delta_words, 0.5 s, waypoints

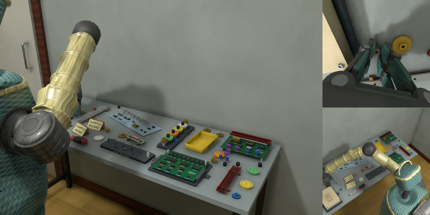R -499 690 1627, 0 100 1, 86 0 51, 15. Base. Camera 715, 0 38 93, 100 0 0

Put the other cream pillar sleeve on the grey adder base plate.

R right 1 up 1 near 1 close 15 B500500500
